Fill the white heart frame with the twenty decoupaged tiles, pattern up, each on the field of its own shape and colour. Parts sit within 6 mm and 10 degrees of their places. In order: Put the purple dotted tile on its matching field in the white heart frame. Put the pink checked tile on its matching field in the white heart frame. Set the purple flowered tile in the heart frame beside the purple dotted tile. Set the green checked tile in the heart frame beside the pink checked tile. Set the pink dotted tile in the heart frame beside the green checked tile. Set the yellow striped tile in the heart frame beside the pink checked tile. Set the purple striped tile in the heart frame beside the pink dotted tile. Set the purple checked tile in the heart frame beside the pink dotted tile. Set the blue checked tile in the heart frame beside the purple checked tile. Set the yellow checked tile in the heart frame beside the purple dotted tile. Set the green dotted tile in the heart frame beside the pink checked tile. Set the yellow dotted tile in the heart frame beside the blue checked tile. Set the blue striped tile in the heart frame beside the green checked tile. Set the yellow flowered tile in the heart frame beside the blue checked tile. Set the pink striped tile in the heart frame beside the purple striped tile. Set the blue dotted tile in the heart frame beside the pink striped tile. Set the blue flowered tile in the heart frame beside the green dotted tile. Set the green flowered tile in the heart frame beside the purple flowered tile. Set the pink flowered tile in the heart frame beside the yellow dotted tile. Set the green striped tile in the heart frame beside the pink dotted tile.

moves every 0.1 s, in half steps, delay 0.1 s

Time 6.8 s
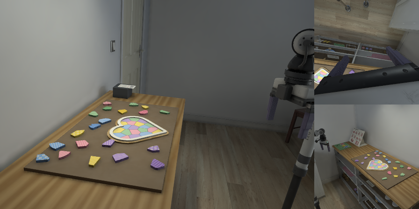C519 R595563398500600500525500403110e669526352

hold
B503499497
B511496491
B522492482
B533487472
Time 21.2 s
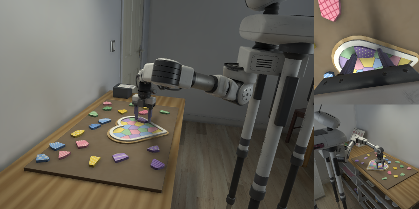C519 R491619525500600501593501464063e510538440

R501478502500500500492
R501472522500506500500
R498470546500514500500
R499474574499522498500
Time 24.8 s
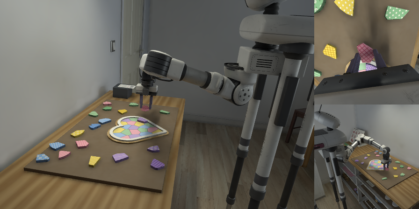C519 R493611548500600501600500495039e503534459

R513500446500408500500e518504446
R512500445500408500500e522496448
R514500443500406500500e524494448
R515500445499406498500e522508448
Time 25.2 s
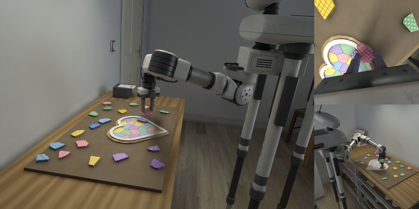C519 R496611534501600501575499566039e509532446

R513500446502406499500e528502446
R510500446500406500500e531492451
R513500446500406500500e528510450
R513500446500406500500e530510449
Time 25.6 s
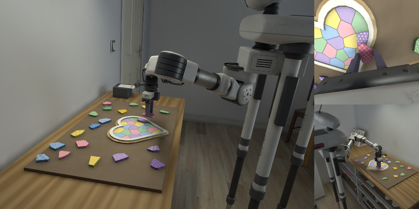C519 R499611524500600502525498597039e514532437

R513504446500406500500
R512506447499408498500
R512510452499416498500e530514456
R509514457500428500500e525528460
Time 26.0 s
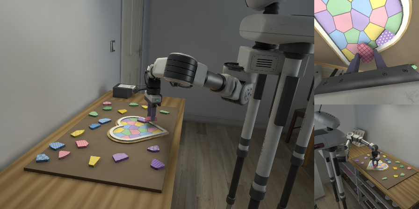C519 R502611513500600501458499591039e521531427

R506516467500444500500
R505516477500460500500
R503512488500478500500
R501508494500490500500
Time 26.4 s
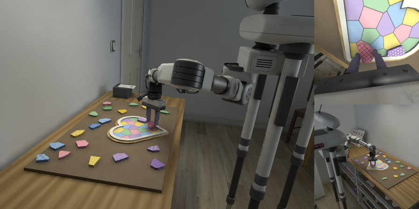C519 R503614506500600501424499565039e525534421

R500504500500496500500
R500502500
hold
hold
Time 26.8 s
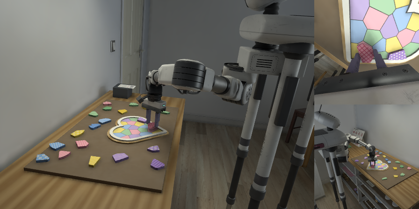C519 R503616505500600501421499561039e526534420

hold
R500502500
R499502498500500497500
R499504498
R499508498499498498500
R500510500
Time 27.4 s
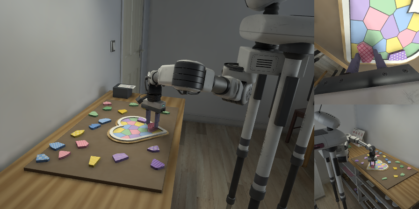C519 R503616505501600501421500561039e526535420

R500510500
R501508502
R501508502
R501508502500500500510
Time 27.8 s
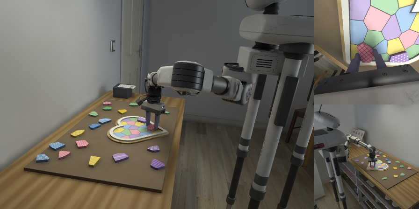C519 R503618505501600501420501560039e525536421

R500506500500500500507
hold
R500500500
hold
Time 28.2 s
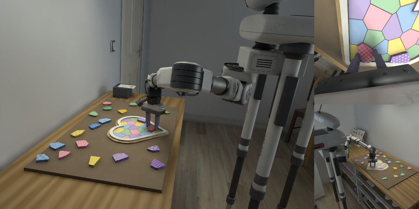C519 R503619505501600501420501560039e524536421

hold
hold
hold
R500490500
R500478497500502500503
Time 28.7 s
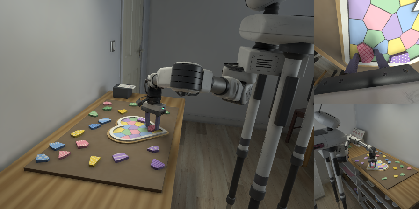C519 R503619505501600501420501560046e524536421

R502472479500510500500
R501470457500518500500
R503474429500528500500
R506480405500536500500
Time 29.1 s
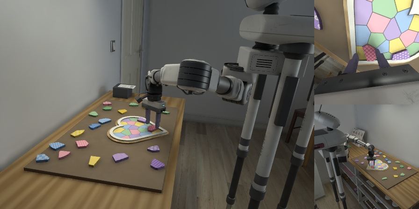C519 R503613499501600501426500567049e529534417

R507490387500544500500e604518425
R506500378500550500500
R508514384499548498500
R507522399499542498500
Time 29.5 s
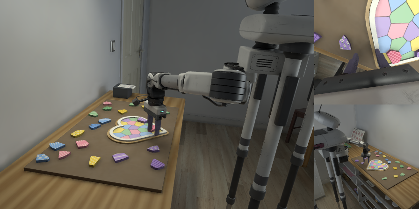C519 R505612475501600501452499588049e550536402

R504526423500532500500
R503526446500522500500
R502520469500514500500
R501514484
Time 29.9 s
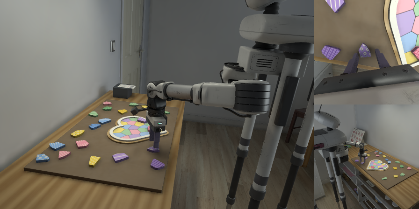C519 R506617460501600501472499596049e566541396

R499508496498502501500
R499504498
hold
hold
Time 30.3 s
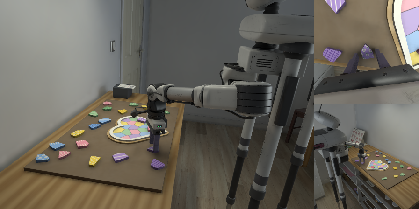C519 R506619459500600501473499596049e567542395

hold
R498504501
R497510502
R498514501
R498512501
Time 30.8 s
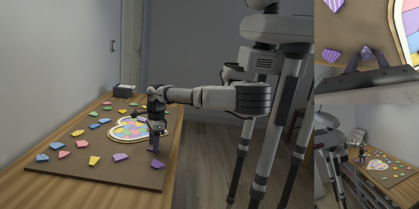C519 R505620460501600501473499596049e566542396

R500506500
R500502500
hold
R501500502500500500480
hold
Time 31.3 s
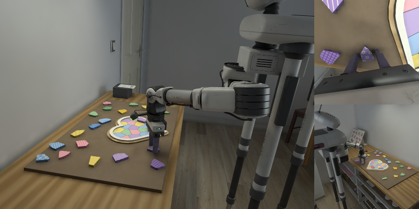C519 R505621460500600501473499596049e565543395

R500502500
hold
hold
hold
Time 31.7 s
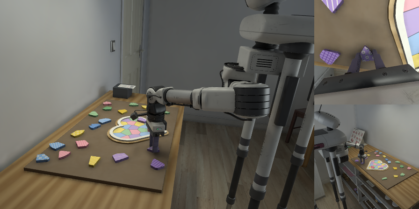C519 R505621460500600501473499596034e565543395

hold
R500500500500500500494
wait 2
R500488500
R498472504
R492462516500496500500
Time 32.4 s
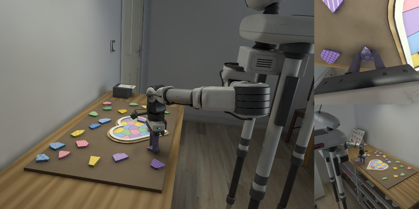C519 R505620460501600501473499596034e566543396

R482462533502494499500
R470468554502492499500
R461476572500490500500
R452484588500488500500
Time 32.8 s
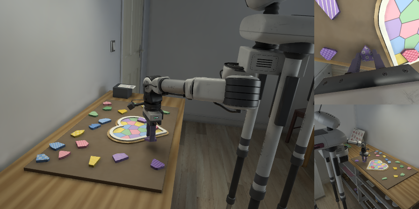C519 R501612468501600501468499595034e559539398

R448492596500486500500
R446498600500486500500
R446500600500486500500
R446500600501486502500e409508572
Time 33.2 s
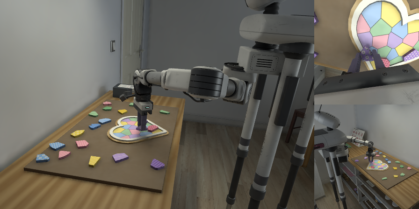C519 R488611491502600501458500591034e532537414

R448500599501486502500e417510577
R448502599501486502500e423510582
R447506597501486502500
R452510588501488502500
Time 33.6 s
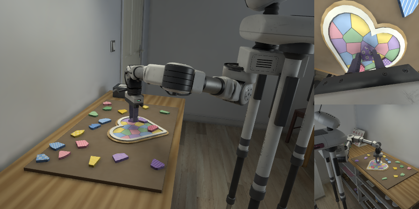C519 R479611509502600501450500586034e519538427

R459514576500490500500
R468516558500492500500
R478514541501494502500
R487512524
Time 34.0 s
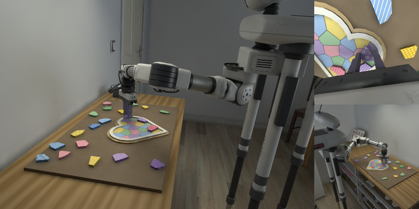C519 R470614524502600501444500583034e508541442

R495508511
R497504502
R498502501
hold
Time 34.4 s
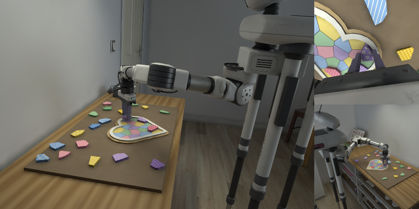C519 R469615527501600502443499582034e506542445

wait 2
R500500500500498500500
hold
R498504501500498500500
R498508501
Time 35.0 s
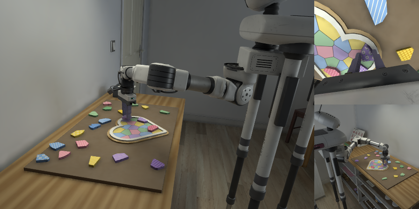C519 R469616527501600502442499582034e506542445

R500510500
R500510500
R500510500
R500510503
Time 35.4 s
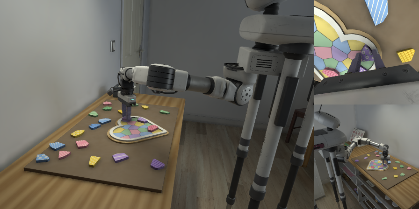C519 R469617527501600502442499581034e506543446

R500508503500500500510
R498504501500500500507
hold
R500502500
